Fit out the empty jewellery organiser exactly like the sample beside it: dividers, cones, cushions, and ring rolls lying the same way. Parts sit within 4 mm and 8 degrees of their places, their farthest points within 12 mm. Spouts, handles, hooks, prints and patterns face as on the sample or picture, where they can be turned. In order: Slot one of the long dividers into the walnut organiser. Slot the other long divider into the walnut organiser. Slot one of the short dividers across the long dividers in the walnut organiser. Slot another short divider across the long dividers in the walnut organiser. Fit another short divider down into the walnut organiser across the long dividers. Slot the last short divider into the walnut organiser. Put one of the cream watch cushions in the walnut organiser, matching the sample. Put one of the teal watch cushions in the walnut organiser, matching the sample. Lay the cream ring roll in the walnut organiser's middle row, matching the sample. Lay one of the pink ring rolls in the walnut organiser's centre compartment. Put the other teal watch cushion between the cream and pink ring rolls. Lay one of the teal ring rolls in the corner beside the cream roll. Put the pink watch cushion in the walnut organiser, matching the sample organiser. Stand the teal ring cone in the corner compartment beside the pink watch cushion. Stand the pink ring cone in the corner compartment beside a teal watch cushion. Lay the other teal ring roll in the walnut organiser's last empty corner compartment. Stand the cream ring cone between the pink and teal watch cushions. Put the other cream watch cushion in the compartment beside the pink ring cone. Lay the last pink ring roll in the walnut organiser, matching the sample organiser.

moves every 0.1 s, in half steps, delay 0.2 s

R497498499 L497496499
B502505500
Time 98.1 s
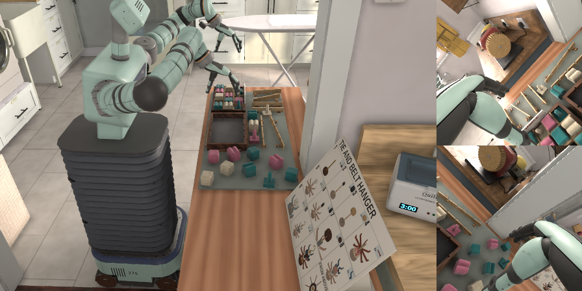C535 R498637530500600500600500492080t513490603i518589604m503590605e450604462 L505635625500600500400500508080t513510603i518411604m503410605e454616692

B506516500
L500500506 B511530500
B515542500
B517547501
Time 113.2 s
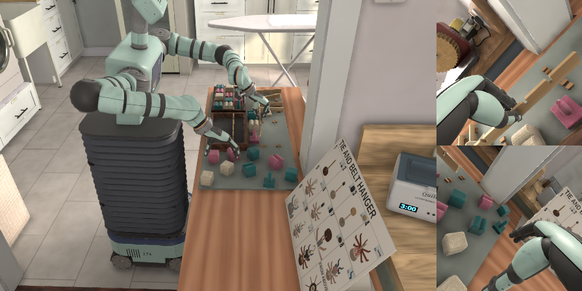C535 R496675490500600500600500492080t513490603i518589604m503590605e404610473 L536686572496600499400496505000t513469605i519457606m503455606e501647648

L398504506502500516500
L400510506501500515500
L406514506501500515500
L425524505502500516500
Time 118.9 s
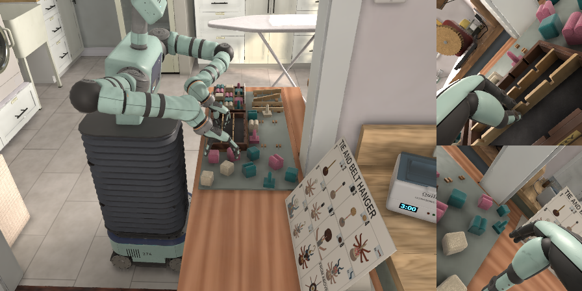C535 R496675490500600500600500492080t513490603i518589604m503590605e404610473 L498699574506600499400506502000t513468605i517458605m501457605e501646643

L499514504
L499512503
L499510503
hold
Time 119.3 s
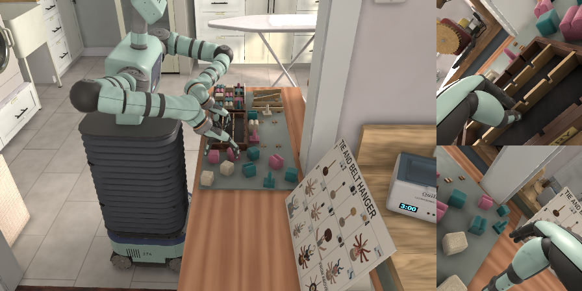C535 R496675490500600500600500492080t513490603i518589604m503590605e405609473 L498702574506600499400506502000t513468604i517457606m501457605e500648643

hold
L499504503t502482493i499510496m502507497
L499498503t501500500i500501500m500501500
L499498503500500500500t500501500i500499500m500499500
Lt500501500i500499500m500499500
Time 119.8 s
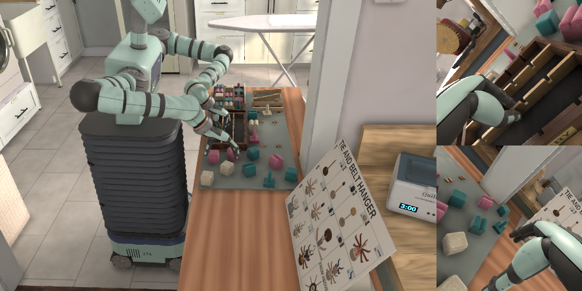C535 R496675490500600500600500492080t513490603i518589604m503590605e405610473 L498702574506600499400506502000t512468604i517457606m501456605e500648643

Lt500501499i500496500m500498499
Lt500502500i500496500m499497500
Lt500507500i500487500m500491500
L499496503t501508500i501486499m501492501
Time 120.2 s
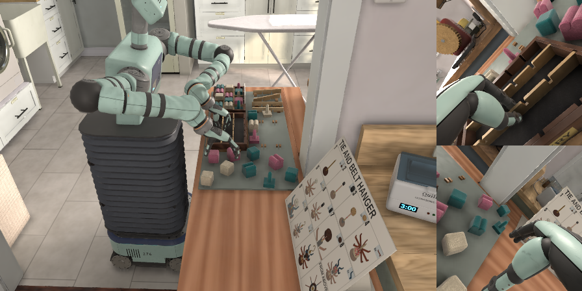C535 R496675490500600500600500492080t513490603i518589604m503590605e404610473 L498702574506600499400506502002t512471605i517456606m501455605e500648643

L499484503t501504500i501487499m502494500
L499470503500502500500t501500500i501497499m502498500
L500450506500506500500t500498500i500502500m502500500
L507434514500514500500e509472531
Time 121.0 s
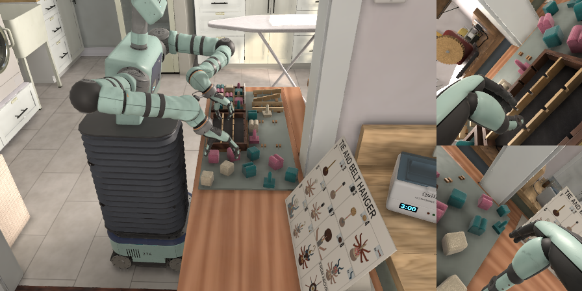C535 R496675490500600500600500492080t513490603i518589604m503590605e404609473 L501689578506600499401506513017t513476605i518446605m503446605e502642652

L560496585502534499500
L559494583503534501500
L559494583503536501500
L559494583502536499500
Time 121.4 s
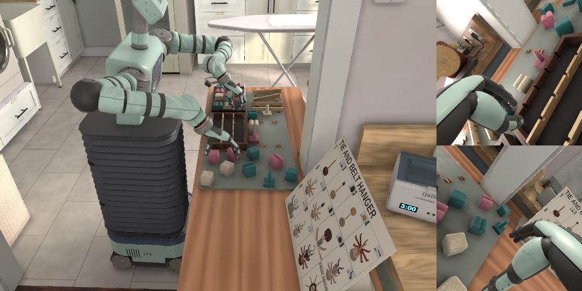C535 R496675490500600500600500492080t513490603i518589604m503590605e404610473 L515687597504600498407504538016t513475605i518446605m503446605e499649681

L560496585500534500500
L560496585500534500500
L559494583502534499500
L559492583503536501500
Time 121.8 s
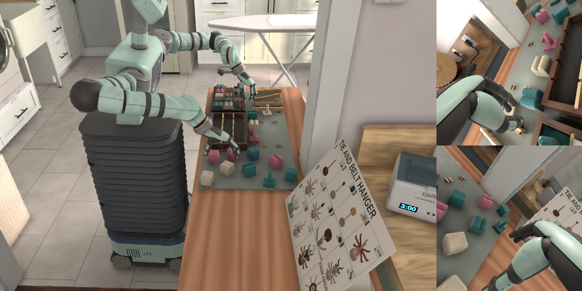C535 R496675490500600500600500492080t513490603i518589604m503590605e404610473 L529686615502600499421503561016t513475605i518446605m503446605e489649701

L559494583503536501500
L560498580502534499500
L557508577502534499500
L548520570502534499500
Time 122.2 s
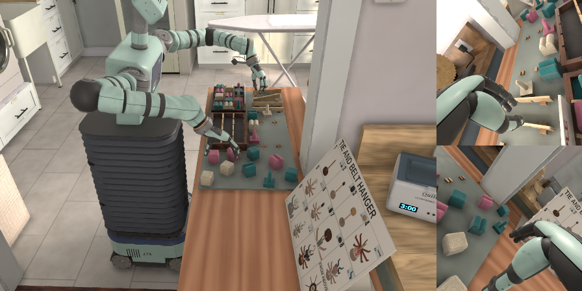C535 R496675490500600500600500492080t513490603i518589604m503590605e404610473 L542685633501600499439501580016t513475605i518446605m503446605e483647710

L531536546502528499500
L511546519502522499500
L500538506502512499500
L499524503
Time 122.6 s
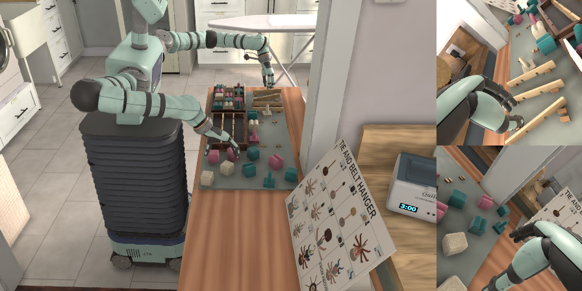C535 R496675490500600500600500492080t513490603i518589604m503590605e404610473 L553688647500600499458501591016t513475605i518446605m503446605e484651708

L497510499
hold
hold
hold
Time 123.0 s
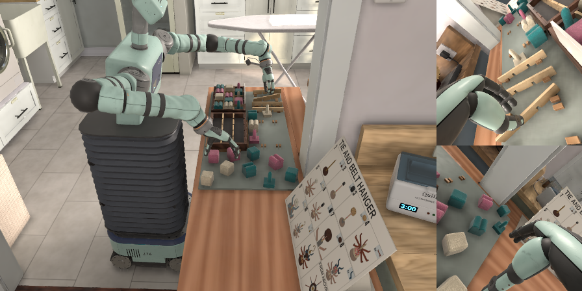C535 R496675490500600500600500492080t513490603i518589604m503590605e404610473 L554697648500600500465500594016t513475605i518446605m503446605e484654706

hold
hold
hold
L498498501
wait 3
L497504499
L497512499
L498520501
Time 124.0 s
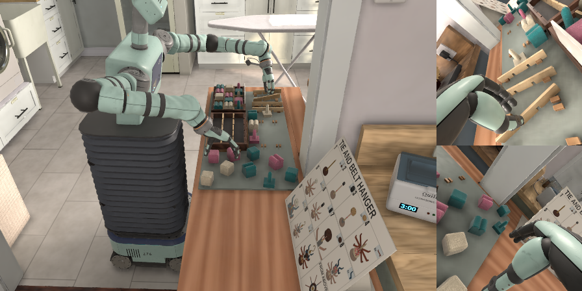C535 R496675490500600500600500492080t513490603i518589604m503590605e404610473 L554697648500600500465500594016t513475605i518446605m503446605e484654706

L496524501t500497500i500503500m500503500
L496520499t500495500i500505500m500505500
L497512499t500495500i500505500m500505500
L498504501t500495500i500506500m500506500
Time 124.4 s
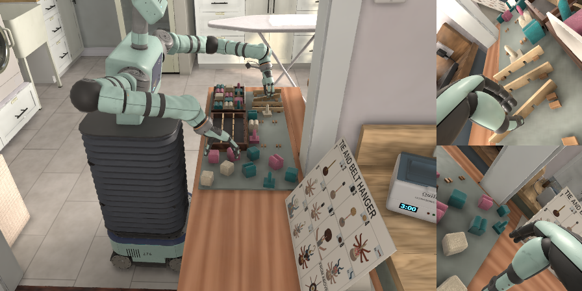C535 R496675490500600500600500492080t513490603i518589604m503590605e404610473 L554701648500600500465500594015t513475605i518447605m503447605e484657706

Lt500495500i500506500m500506500
Lt500495500i500506500m500506500
Lt500497500m500503500
L498486501t500495498i500503498m500501498
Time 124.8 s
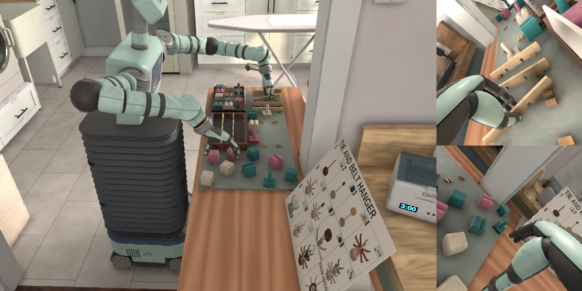C535 R496675490500600500600500492080t513490603i518589604m503590605e404610473 L554703648500600500465500594005t513470605i518452606m503453606e484658705

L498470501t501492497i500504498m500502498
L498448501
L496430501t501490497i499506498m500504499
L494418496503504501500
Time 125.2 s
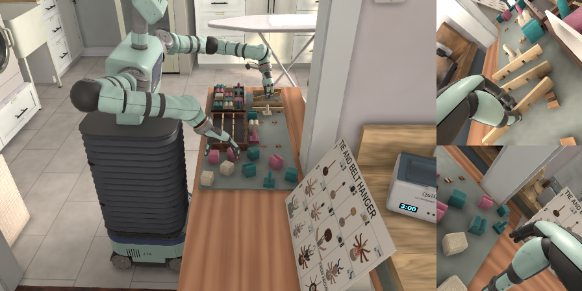C535 R496675490500600500600500492080t513490603i518589604m503590605e404610473 L554700648500600500465500594001t513469605i518455606m503455605e484657706

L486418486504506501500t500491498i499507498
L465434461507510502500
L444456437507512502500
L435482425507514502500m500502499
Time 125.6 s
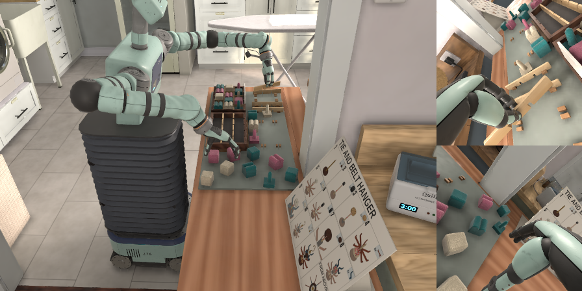C535 R496675490500600500600500492080t513490603i518589604m503590605e404610473 L552684646500600502467498594000t513467605i517456606m503456606e486648707

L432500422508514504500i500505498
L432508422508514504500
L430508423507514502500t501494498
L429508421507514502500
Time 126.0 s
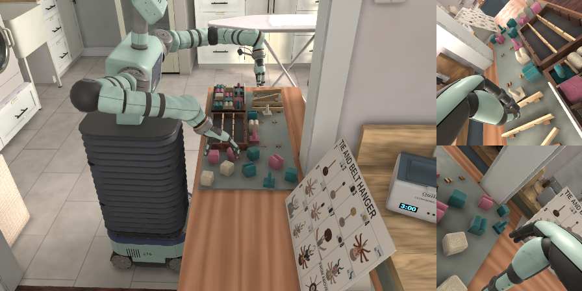C535 R496675490500600500600500492080t513490603i518589604m503590605e404610473 L541679633499600507476493597000t512464604i517457605m503458605e488644704

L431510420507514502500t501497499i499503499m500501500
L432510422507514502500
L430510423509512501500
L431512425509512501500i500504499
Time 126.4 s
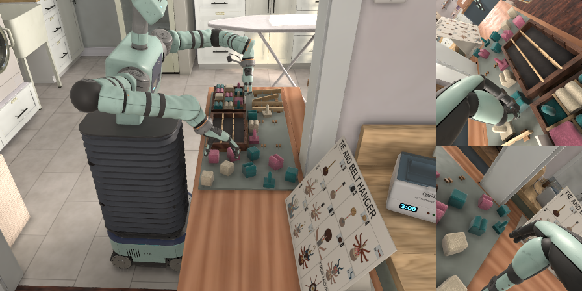C535 R496675490500600500600500492080t513490603i518589604m503590605e404610473 L524682613499599515487485598000t513464604i518457605m503458605e493644696

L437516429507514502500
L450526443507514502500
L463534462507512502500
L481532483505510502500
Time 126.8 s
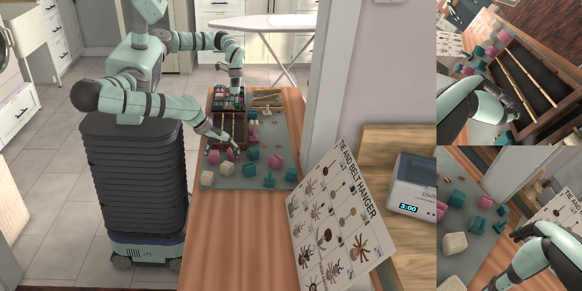C535 R496675490500600500600500492080t513490603i518589604m503590605e404610473 L509686596501598522497478598000t513465604i518457606m503459605e499644682

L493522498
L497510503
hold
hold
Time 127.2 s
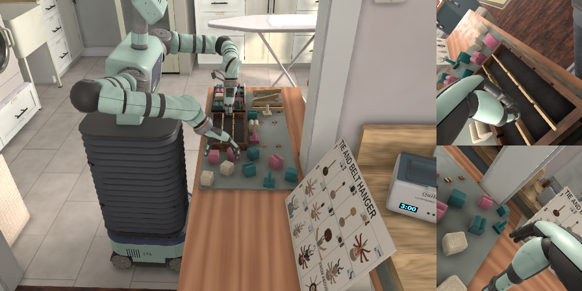C535 R496675490500600500600500492080t513490603i518589604m503590605e404610473 L505693591501596526505474596000t513465604i518457606m503459605e501647675

hold
L498486501t500498499i500502499m500499500
L501472504t500503499i500497500m500495500
L513458519496494499500t500508500i500491500m500490501
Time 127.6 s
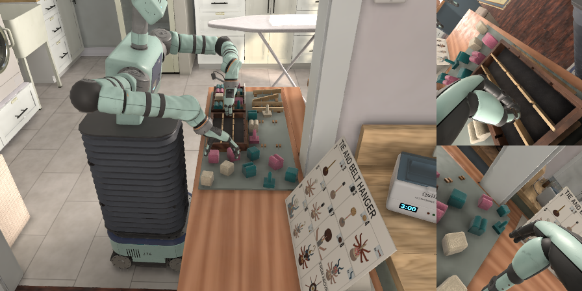C535 R496675490500600500600500492080t513490603i518589604m503590605e404610473 L504693591501597526505474596000t513465604i518457606m503459605e501648675

L529452539493488498500t500509500i501487501m500489500
L544466559491484499500i500492500
L558484573490484497500
L564494579490484497500
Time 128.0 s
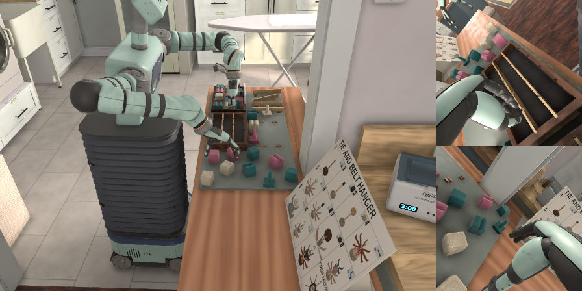C535 R496675490500600500600500492080t513490603i518589604m503590605e404610473 L509685596500597522498478597011t513472604i518448606m503449605e500643680

L565498581491484499500
L562500580493484498500
L562498580492484496500
L564498579490484497500
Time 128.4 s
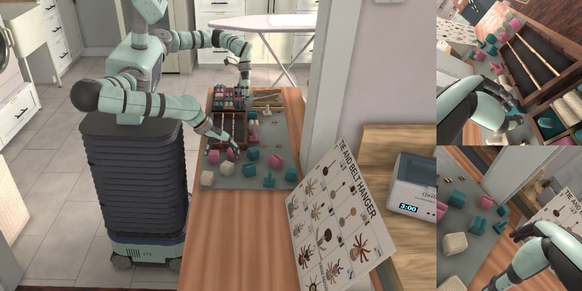C535 R496675490500600500600500492080t513490603i518589604m503590605e404610473 L524684613499599515486485598015t513474604i518447606m503447605e494644695

L564500579491486499500
L562500580493486498500
L562500578492484496500
L558510573492484496500
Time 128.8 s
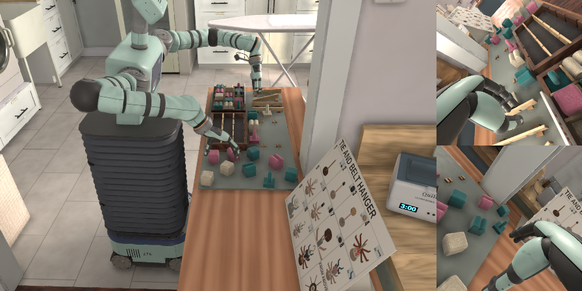C535 R496675490500600500600500492080t513490603i518589604m503590605e404610473 L539684630498600508475492596015t513475604i518447606m503447605e488646704

L551526565492484496500
L532540544493486498500
L513546519495490498500
L502536506
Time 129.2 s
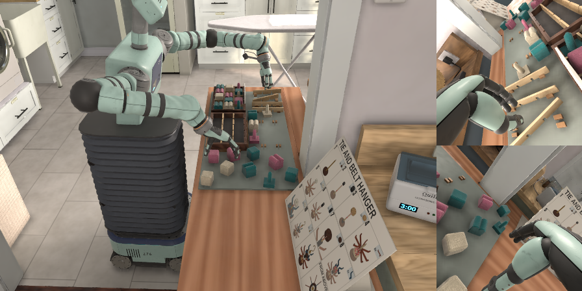C535 R496675490500600500600500492080t513490603i518589604m503590605e404610473 L551689645499600501463499593015t513475604i518447606m503447605e485649708

L498524501
L497510499
hold
hold
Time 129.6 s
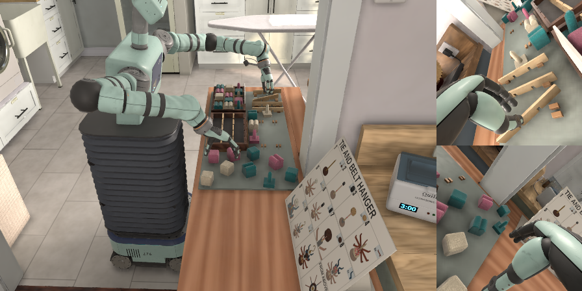C535 R496675490500600500600500492080t513490603i518589604m503590605e404610473 L552696646500600499460501592015t513475604i518447606m503447605e483654708

L498504501
L498512501
L498522501
L496526499t500498501i500504500m500502501
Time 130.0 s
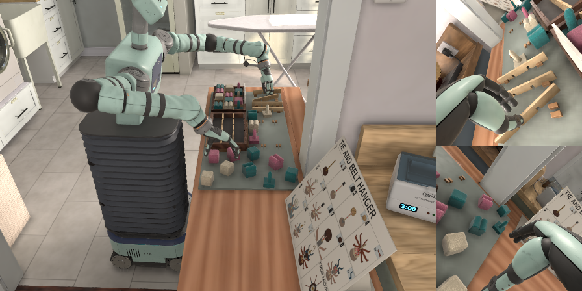C535 R496675490500600500600500492080t513490603i518589604m503590605e404610473 L552697646500600500460500592015t513475604i518447606m503447605e483654708

L496522499501500502500t500496501i500506500m500504501
L498512501t500495500i500506500m500504500
L498504501t500493500i500506500m500506500
Lt500493500i500506500m500506500
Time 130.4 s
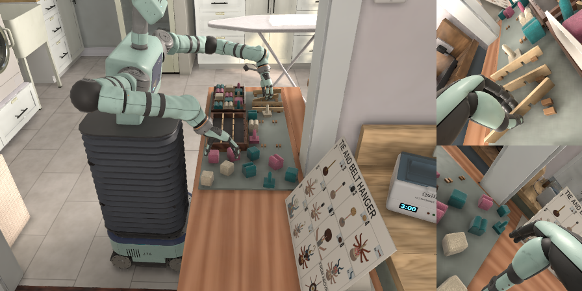C535 R496675490500600500600500492080t513490603i518589604m503590605e404610473 L552703646499600500460500592010t513473605i518451606m503449606e483657707

Lt500494500i500505500
Lt500497499i500503499m500504499
Lt501493498i499505498m501501499
L498496501t501490496i499507497m501502498
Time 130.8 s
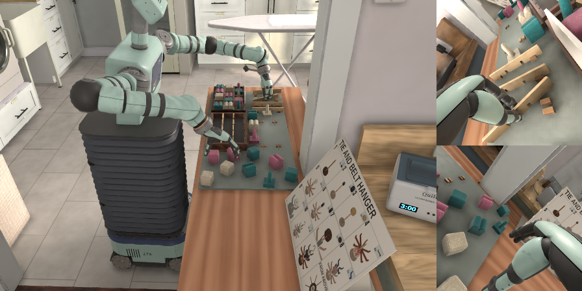C535 R496675490500600500600500492080t513490603i518589604m503590605e404610473 L552703646499600500460500592002t513469606i518454606m503454606e483657707

L498486501i499506498
L498472501t501491497
L498450501
L497430499
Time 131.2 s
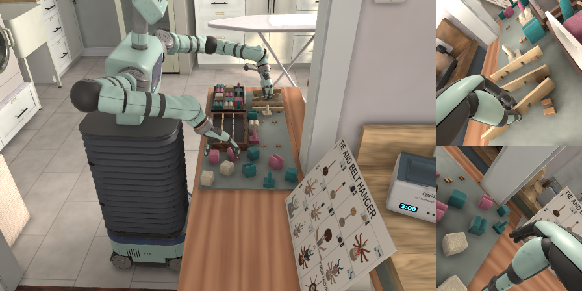C535 R496675490500600500600500492080t513490603i518589604m503590605e404610473 L552702646499600500460500592001t513468605i518455606m504454605e483657707

L494420496502504499500
L487418488504508501500
L468434463507512502500
L447454440507514502500
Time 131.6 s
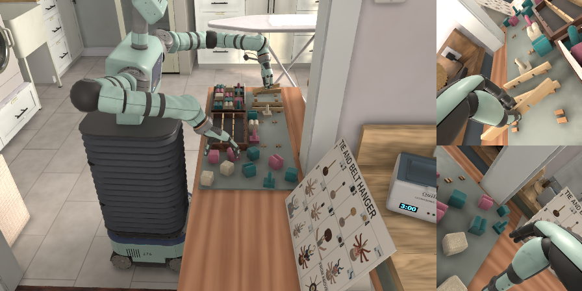C535 R496675490500600500600500492080t513490603i518589604m503590605e404610473 L551687645500600501462499593001t513468605i518455606m504454605e484650708

L436478427507514502500
L433498424510514503500
L433506424510516503500
L432510422507516502500
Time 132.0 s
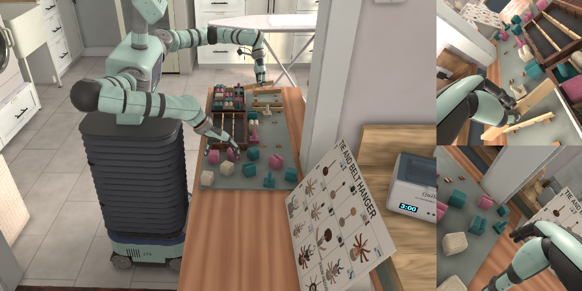C535 R496675490500600500600500492080t513490603i518589604m503590605e404610473 L540679632499600508472492596001t513468605i518455606m504454605e487644706

L432510422507516502500
L432510422507516502500
L433510424508514504500
L433510424508514504500
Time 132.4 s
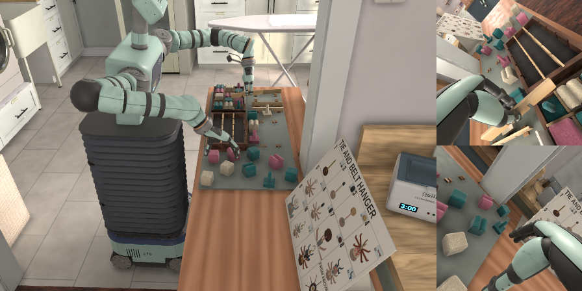C535 R496675490500600500600500492080t513490603i518589604m503590605e404610473 L525682615500599515484485598001t513468605i518455606m504454605e492644698

L435512423507516502500
L437516429507516502500
L451526445507516502500
L466534465507514502500
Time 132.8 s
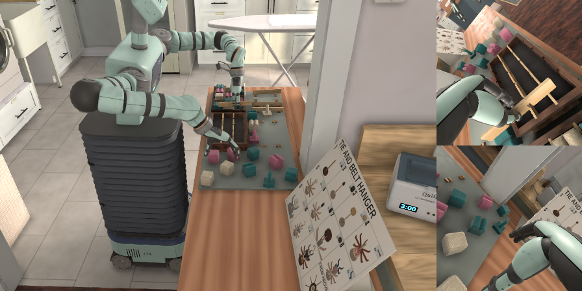C535 R496675490500600500600500492080t513490603i518589604m503590605e404610473 L510685598500598522495478598001t513468605i518455606m504454605e498644685

L482532485504510501500
L493522498
hold
L499500503
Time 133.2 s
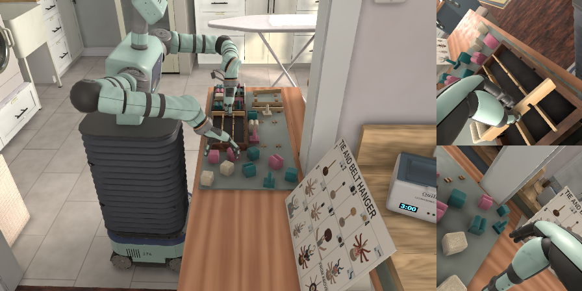C535 R496675490500600500600500492080t513490603i518589604m503590605e404610473 L504693591501596526504474596001t513468605i518455606m504454605e501647675

L498498501500500500500
hold
hold
L499502504499494503500
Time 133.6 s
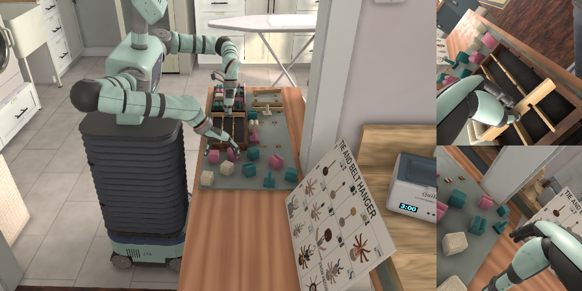C535 R496675490500600500600500492080t513490603i518589604m503590605e404610473 L504694591501596526504474596001t513468605i518455606m504454605e501648675

L499506504500490506500
L498506501499492504500
L499504496
L497502492
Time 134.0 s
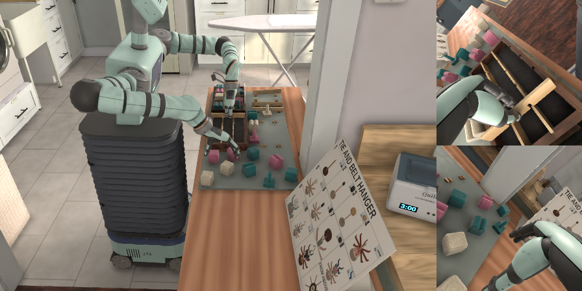C535 R496675490500600500600500492080t513490603i518589604m503590605e404610473 L504695591497596526501474596001t513468605i518455606m504454605e501648675

L497502492
L498500501489500500500
L499500509477500500500
L499500515470500500500
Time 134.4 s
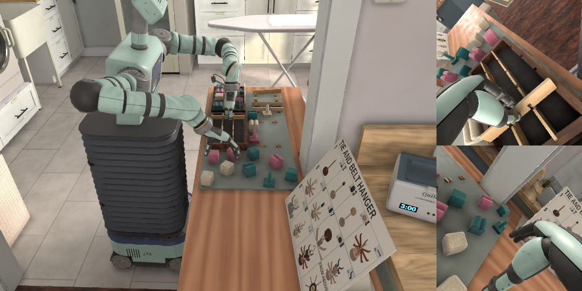C535 R496675490500600500600500492080t513490603i518589604m503590605e404610473 L504696589497597525500475597001t513468605i518455606m504454605e501649673

L499502515471500502500
L500506513473500501500
L500508511477500500500
L499504509485500501500
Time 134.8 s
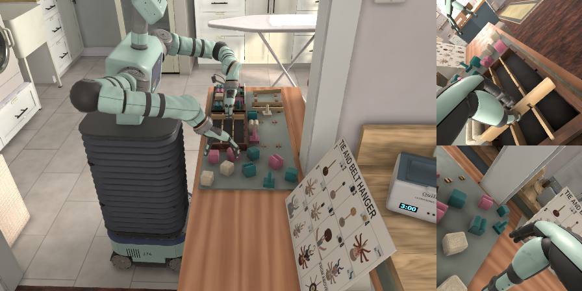C535 R496675490500600500600500492080t513490603i518589604m503590605e404610473 L504696591496600504500496600001t513467605i518455606m504454605e496657683

L499502504
hold
hold
L497500503t502489496i499509496
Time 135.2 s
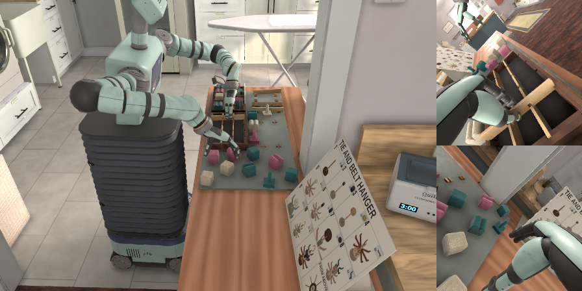C535 R496675490500600500600500492080t513490603i518589604m503590605e404610473 L504697591496600495500505600001t513467605i518455606m504454605e493662688

L497502503t503480491i499515493m500506497
L496508501t505470484i498521489m500510495
L499514503t505469483i499523488
L501516502i501523487e492520496
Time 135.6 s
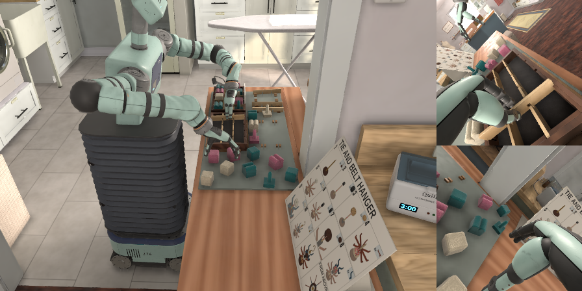C535 R496675490500600500600500492080t513490603i518589604m503590605e404610473 L504698591496600495500505600000t512467604i515455606m504454605e493662688

L499520503i499523488
L499520503i498522488
L499516503
L499510503
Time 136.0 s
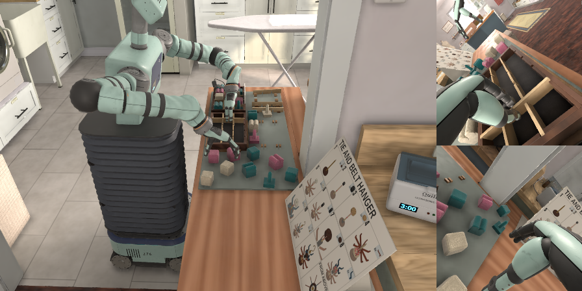C535 R496675490500600500600500492080t513490603i518589604m503590605e404609473 L504702591495600495500505600000t512466604i518456606m503454605e491666688

hold
hold
L498504501t504476489i498517492m501507497
L498498501t501492497i499506498m500502499
